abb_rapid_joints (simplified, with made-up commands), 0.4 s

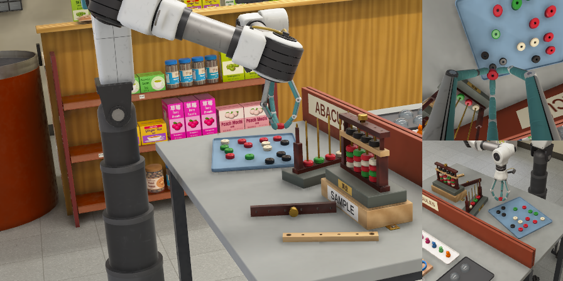R joints 65 22 -82 114 67 -97 57, 461 34 963, 0 0 -100, 84 54 0, 22, tips 0 -16 199, 14 8 199, -17 9 199. Torso joints 484. Base. Camera -75 -1769 1468, 18 95 -28, 98 -20 -8
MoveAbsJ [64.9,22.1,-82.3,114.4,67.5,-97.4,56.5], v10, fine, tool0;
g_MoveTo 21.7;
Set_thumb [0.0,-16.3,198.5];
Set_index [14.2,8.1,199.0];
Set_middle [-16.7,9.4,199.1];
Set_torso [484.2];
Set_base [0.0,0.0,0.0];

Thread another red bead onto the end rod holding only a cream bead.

MoveAbsJ [70.9,29.2,-75.8,110.1,75.5,-99.9,43.4], v300, fine, tool0;
g_MoveTo 7.3;
Set_thumb [0.0,-4.1,194.6];
Set_index [-3.6,-2.2,191.8];
Set_middle [0.5,-0.2,192.6];
Set_base [0.0,0.1,0.0];
